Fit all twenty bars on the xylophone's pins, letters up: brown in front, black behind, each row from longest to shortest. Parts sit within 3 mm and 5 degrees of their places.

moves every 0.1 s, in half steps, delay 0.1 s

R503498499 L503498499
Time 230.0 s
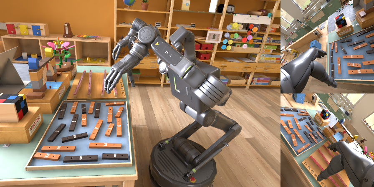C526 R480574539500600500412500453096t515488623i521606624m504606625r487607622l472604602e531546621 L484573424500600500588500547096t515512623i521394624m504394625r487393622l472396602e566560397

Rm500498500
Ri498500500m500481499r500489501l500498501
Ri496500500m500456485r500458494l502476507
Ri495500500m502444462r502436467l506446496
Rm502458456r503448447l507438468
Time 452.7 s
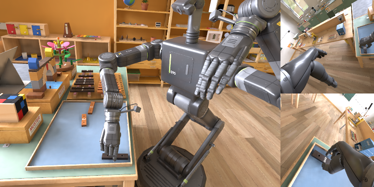C526 R482637393500600500505500400016t515525624i516569625m506543574r490540566l479539559e462571491 L550542364500600500577500564096t515512623i521394624m504394625r487393622l472396602e620551366

Ri499500500
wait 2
Rt500504500i500496500
hold
Ri500495500
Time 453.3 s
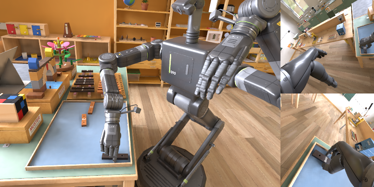C526 R482637393500600500505500400013t515527624i515567625m506543574r490540566l479539559e461571491 L550542364500600500577500564096t515512623i521394624m504394625r487393622l472396602e620551366

Rt500504500i500495500
Ri500495500
Rt500501500i500498500
Rt500504499i501495498m500500498r500501498l500500498
Rm500500497r500500497
R501492503t500506499i501493499m500500497l500500497e501490498
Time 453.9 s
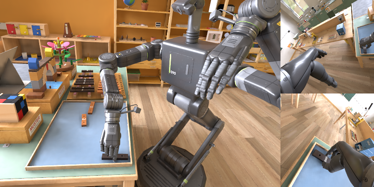C526 R482637393500600500505500400010t515529624i515565625m506543573r490540565l479539558e461571491 L550542364500600500577500564096t515512623i521394624m504394625r487393622l472396602e620551366

R501480503m500500497r500500497e498484499
R497458505498502499500m500500497l500501498e493474501
R493434514500506500500r500501498l500501498
R481414531500512500500
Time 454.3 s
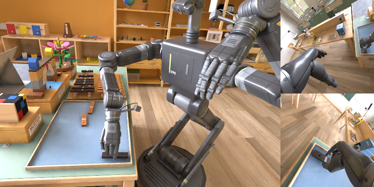C526 R482632393500600500504500400010t515529625i515564626m506543569r491540562l479540556e460566492 L550543364500600500577500564096t515512623i521394624m504394625r487393622l472396602e620551366

R470412554500522500500m500501499r499501498
R457426577500532500500
R450450591500538500500e466464584
R443474599500540500500e471476588
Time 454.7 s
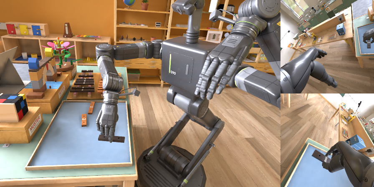C526 R475617405500600500487500401010t515529625i515564626m506544568r490541560l478540554e453557506 L550542364500600500577500564096t515512623i521394624m504394625r487393622l472396602e620551366

R443490601500542500500
R444498602500542500500
R446498603503542499500
R446498603503542499500e493496588
